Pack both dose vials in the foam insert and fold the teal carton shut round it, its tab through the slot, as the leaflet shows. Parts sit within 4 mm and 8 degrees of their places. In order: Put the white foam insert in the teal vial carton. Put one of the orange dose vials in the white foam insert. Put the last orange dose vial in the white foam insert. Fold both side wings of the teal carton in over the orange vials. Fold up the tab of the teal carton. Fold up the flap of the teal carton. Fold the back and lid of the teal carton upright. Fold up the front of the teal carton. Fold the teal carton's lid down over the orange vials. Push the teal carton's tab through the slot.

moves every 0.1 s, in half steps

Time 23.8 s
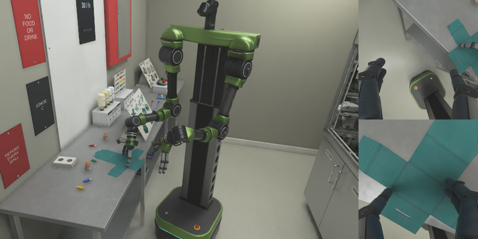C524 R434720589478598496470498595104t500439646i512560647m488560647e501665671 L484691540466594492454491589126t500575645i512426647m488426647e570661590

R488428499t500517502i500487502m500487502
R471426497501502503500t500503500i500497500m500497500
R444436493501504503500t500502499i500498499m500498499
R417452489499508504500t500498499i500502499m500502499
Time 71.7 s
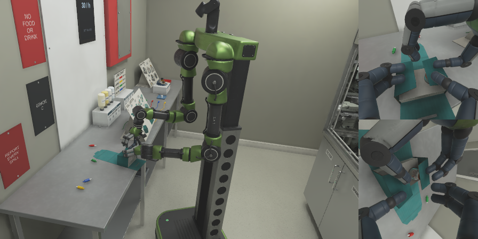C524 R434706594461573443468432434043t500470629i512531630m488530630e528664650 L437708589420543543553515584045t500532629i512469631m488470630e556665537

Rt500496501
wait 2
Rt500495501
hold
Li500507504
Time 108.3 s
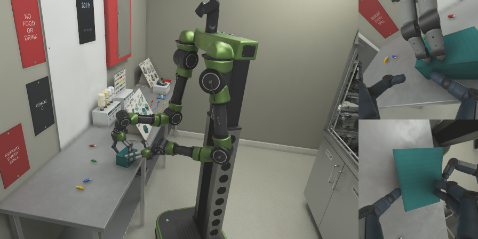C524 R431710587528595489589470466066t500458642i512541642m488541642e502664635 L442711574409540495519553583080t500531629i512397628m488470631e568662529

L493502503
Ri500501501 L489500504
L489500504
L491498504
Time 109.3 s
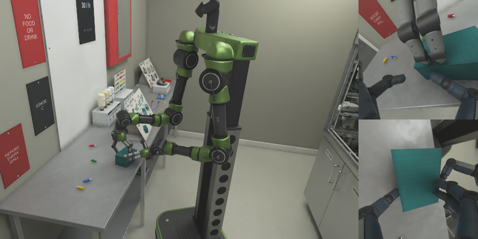C524 R431710587527596489589471466069t500456641i512542643m488541642e503664635 L441712575409541496519553583079t500529628i512397628m488470631e566663530

R498500502i500499499 L504498499
R498496502t500510499 L509498496
R498490500t500508500i500498499 L517498495
R498478500 L534492485
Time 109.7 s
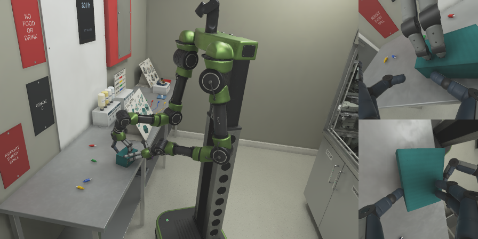C524 R430710588528596489589470466061t500462641i512541642m488541642e502664635 L442712574409540495519553583080t500531629i512397628m488470631e568662530

R496464503 L548488477
R502448510t500496500 L561480466
R507438517t500493500 L562476460
R512438522 L556472461
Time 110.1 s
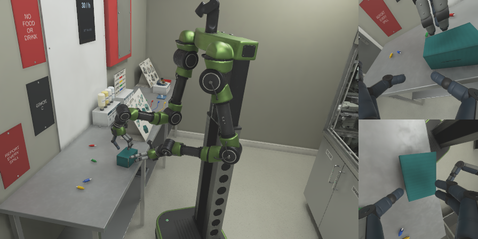C524 R431700589527596489589471466063t500461641i512541642m488541642e501663635 L453708568409540495519553583081t500531629i512397628m488470631e578659526

R517442525 L544474465
R519454525 L530478474
R518466521 L519484482
R511480514
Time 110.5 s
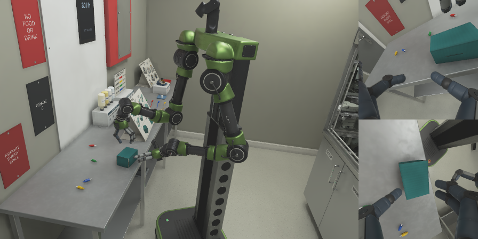C524 R433692593527596489589471466065t500458641i512541642m488541642e503664636 L458704563409540495519553583081t500531629i512397628m488470631e586656526

L504496497
hold
hold
hold
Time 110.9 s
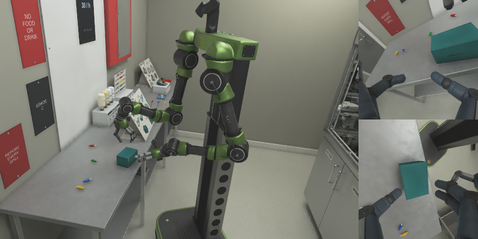C524 R434692594528596489589470466065t500458641i512541642m488541642e503664636 L458704563409540495519553583081t500531629i512397628m488470631e586656526

hold
hold
hold
L502500502
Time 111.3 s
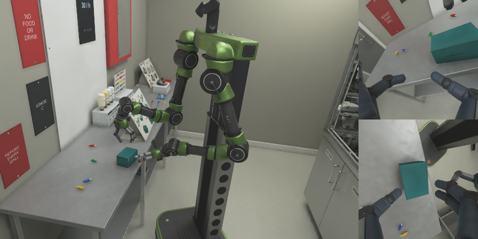C524 R434692594528595489589470466065t500458641i512541642m488541642e503664636 L458704563408540495519553583081t500531629i512397628m488470631e586656526

hold
hold
hold
hold
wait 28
done
